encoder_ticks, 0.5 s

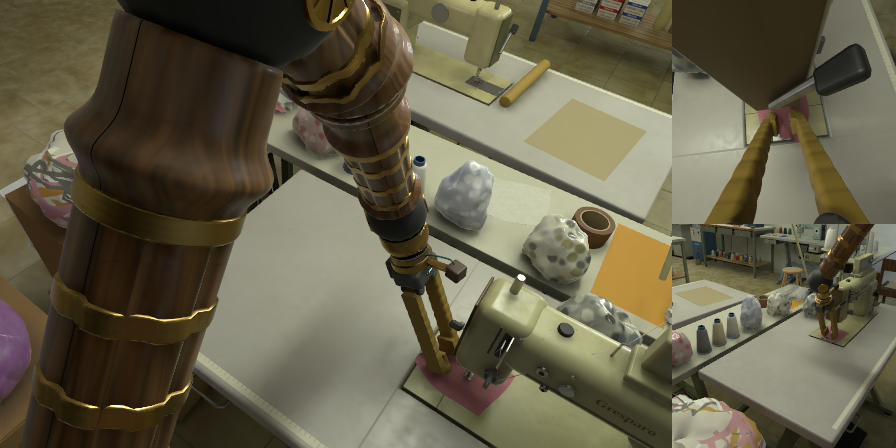R joints -3 28 122 -45 41 130, 710 -115 799, 0 -47 -88, -100 0 0, 23. Camera 197 -171 1615, 59 36 -73, 57 -82 6
2015,2368,3432,1533,2519,3530,23

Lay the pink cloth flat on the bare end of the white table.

2014,2369,3432,1533,2517,3533,5
